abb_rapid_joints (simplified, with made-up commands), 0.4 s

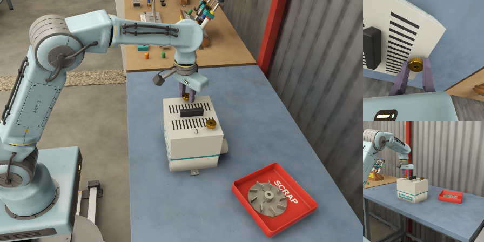R joints -2 25 17 81 -34 89 -44, 570 126 166, 0 0 -100, -62 79 0, 28. Torso joints 393. Base. Camera 437 -581 715, 13 72 -68, 99 -15 3
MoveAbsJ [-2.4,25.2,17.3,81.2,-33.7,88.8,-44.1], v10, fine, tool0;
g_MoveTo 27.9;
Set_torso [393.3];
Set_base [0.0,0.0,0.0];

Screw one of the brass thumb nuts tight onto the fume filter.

MoveAbsJ [-9.4,26.5,7.0,78.1,-29.4,90.0,0.8], v150, fine, tool0;
g_MoveTo 0.3;
Set_base [0.0,-0.1,0.0];
